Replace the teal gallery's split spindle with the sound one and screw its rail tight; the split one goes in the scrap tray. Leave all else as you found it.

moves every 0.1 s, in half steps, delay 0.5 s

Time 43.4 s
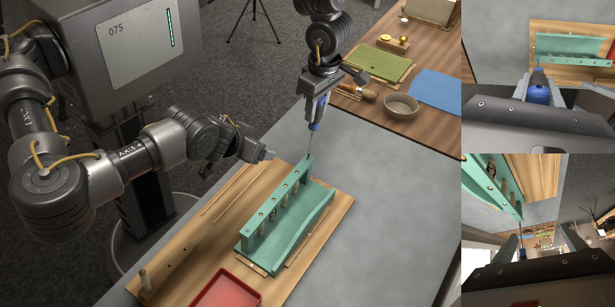C548 R514677414543571556420500560085e437619335 L549665427500600500420500440033e560570483

L502498498500610500500e500500500
L500498500500610500500
L500502500500602500500
L500510500500564500500
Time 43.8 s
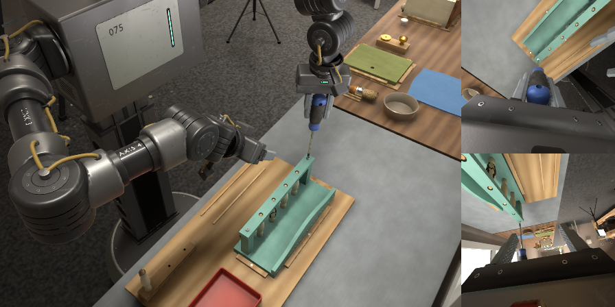C548 R514677414543571556420500560085e437619335 L549665427500600500401500515033e560570484

L500514500500516500500
L500510500500460500500
L498504500500416500500
L498504500500394500500
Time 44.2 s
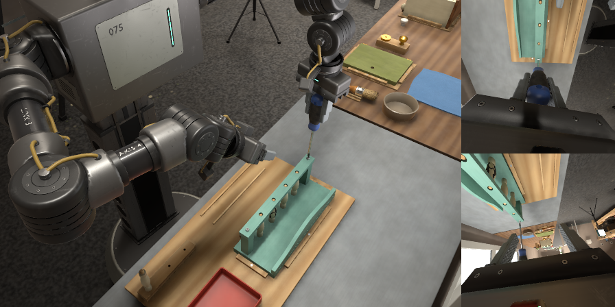C548 R514677414543571556420500560085e437619335 L549665427500600499442500582033e560569483

L500504500500390502500
L500504502498388502500
L500504504498388502500
L498504500500388500500e508512503
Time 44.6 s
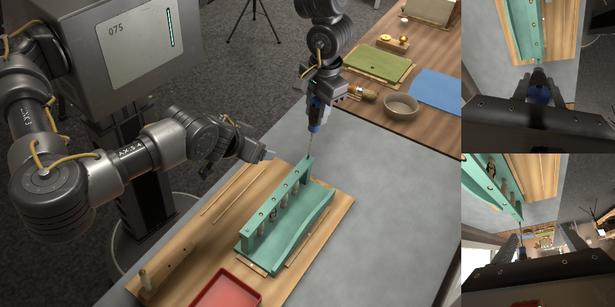C548 R514677414543571556420500560085e437619335 L549667427500600500441500580033e560570483

L500504500500388502500
L500504500500388502500
L496504498500388500500e506510499
L496504498500388500500e500500498
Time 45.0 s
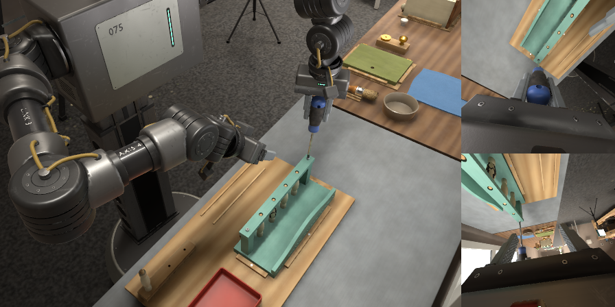C548 R514677414543571556420500560085e437619335 L549667427500600500401500514033e562574483

L496504498500388500500
L498504500498388502500e504508502
L500504500498388502500
L500504500498390502500
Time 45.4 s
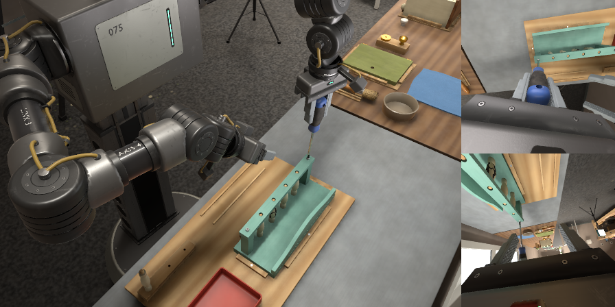C548 R514677414543571556420500560085e437620335 L549667427500600500428500431033e564577483

L500504500498388502500
L500504496500388502500e506510499
L500504496500388502500e498498496
L502504496500390502500e496492498
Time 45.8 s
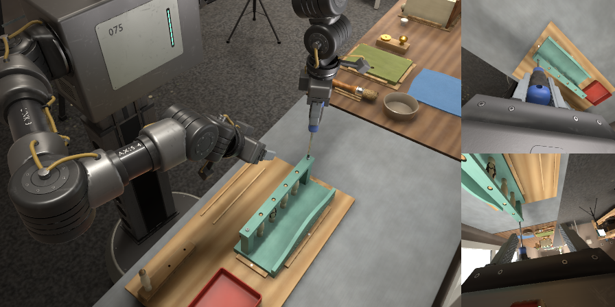C548 R514677414543571556420500560085e437620335 L548667427501600500499500400033e564577483

L498504500498390500500
L500504500498388500500
L502504500498386502500e506512501
L502504500498388502500
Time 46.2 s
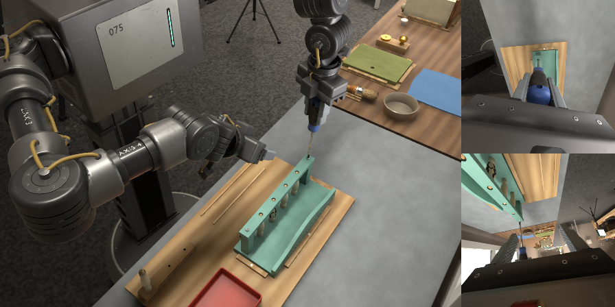C548 R514677414543571556420500560085e437619335 L549667427500600500564500423033e565579483

L502504498500396502500e500500500
L500506498500434500500
L498506498500474500500
hold
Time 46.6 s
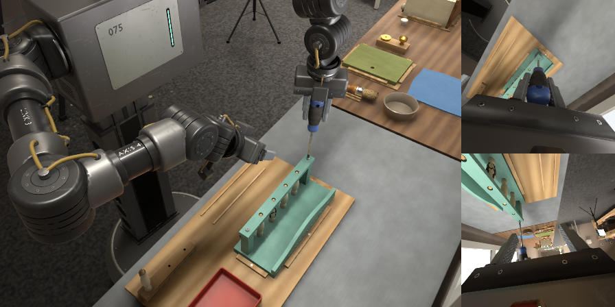C548 R514677414543571556420500560085e437620335 L549667427501600500600499493033e565579483

L500506500
L500504500
L500496500
L502488498500506502500
